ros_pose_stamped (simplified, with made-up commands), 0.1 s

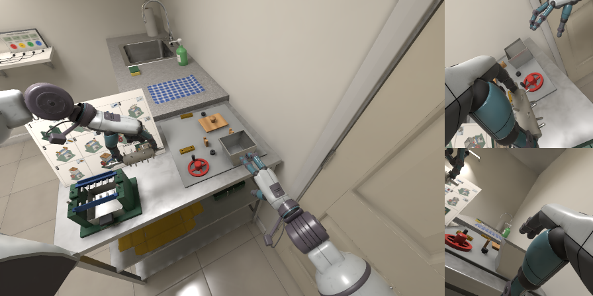R 480 -28 981, 63 44 -64, 53 36 77, 119, tips 21 -13 152, 30 129 154, 6 129 155. L 452 364 1082, 2 -1 -100, -57 82 -2, 64, tips 23 -1 154, 22 -114 155, 9 -55 78. Base. Camera 105 13 1546, 66 11 -75, 16 -99 0
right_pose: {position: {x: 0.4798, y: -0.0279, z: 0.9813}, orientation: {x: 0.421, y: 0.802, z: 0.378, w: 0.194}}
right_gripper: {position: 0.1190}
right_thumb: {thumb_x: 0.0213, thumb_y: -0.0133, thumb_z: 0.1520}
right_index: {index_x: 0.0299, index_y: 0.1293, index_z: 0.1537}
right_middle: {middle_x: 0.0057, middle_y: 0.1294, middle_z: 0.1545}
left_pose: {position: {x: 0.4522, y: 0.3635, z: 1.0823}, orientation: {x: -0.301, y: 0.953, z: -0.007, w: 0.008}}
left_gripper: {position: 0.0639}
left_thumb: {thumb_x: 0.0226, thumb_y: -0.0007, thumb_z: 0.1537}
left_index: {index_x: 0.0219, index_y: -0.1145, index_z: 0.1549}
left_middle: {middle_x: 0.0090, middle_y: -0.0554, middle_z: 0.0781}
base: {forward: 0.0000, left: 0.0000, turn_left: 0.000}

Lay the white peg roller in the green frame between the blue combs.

right_pose: {position: {x: 0.4797, y: -0.0282, z: 0.9813}, orientation: {x: 0.421, y: 0.801, z: 0.377, w: 0.195}}
right_thumb: {thumb_x: 0.0213, thumb_y: -0.0125, thumb_z: 0.1519}
right_index: {index_x: 0.0300, index_y: 0.1286, index_z: 0.1536}
right_middle: {middle_x: 0.0057, middle_y: 0.1293, middle_z: 0.1545}
left_pose: {position: {x: 0.4094, y: 0.4001, z: 1.0927}, orientation: {x: -0.297, y: 0.955, z: -0.006, w: 0.004}}
left_gripper: {position: 0.0484}
left_thumb: {thumb_x: 0.0240, thumb_y: -0.0316, thumb_z: 0.1535}
left_index: {index_x: 0.0235, index_y: -0.0848, index_z: 0.1546}
left_middle: {middle_x: 0.0090, middle_y: -0.0554, middle_z: 0.0780}
base: {forward: 0.0001, left: 0.0000, turn_left: 0.000}
